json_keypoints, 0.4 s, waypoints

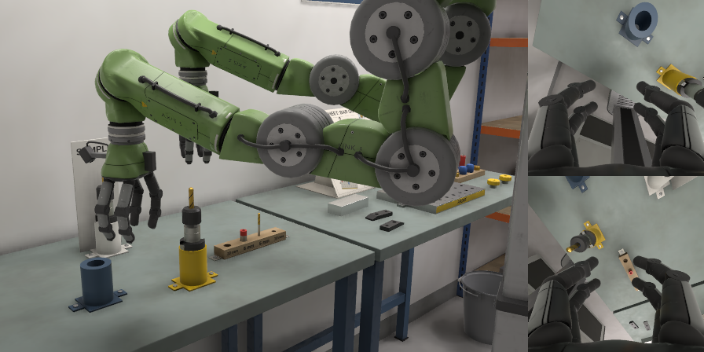R 573 -29 1118, 0 0 -100, 70 -71 -1, 49, tips 19 -32 147, 18 33 147, -18 32 147, -18 -33 147. L 517 241 1046, 0 0 -100, 18 -98 0, 57, tips 18 37 147, 18 -37 146, -18 -36 146, -18 36 146. Base. Camera -98 909 1362, 46 -85 -25, -88 -47 1
{"right": {"points": [573.8, -29.5, 1238.2, 549.0, -4.7, 1118.4, 597.4, -53.5, 1118.0], "thumb": [18.9, -32.2, 146.8], "index": [18.4, 32.6, 146.6], "middle": [-18.4, 32.4, 146.7], "ring": [-18.4, -32.7, 146.6]}, "left": {"points": [516.8, 240.9, 1165.6, 523.8, 203.0, 1045.6, 510.0, 279.2, 1045.7], "thumb": [18.1, 36.6, 146.6], "index": [18.4, -36.8, 146.5], "middle": [-18.4, -36.4, 146.4], "ring": [-18.4, 36.3, 146.4]}, "base": [0.0, 0.0, 0.000]}

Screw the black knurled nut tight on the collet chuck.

{"right": {"points": [581.6, -46.4, 1231.6, 557.0, -21.9, 1111.6, 605.7, -71.0, 1111.6], "thumb": [18.8, -31.9, 146.3], "index": [18.4, 32.7, 146.3], "middle": [-18.4, 32.7, 146.2], "ring": [-18.4, -32.9, 146.2]}, "left": {"points": [516.2, 240.6, 1166.1, 523.1, 202.6, 1046.0, 509.3, 279.3, 1046.2], "thumb": [18.0, 36.8, 146.6], "index": [18.4, -37.2, 146.5], "middle": [-18.4, -36.7, 146.4], "ring": [-18.4, 36.4, 146.3]}, "base": [0.1, -0.1, 0.000]}
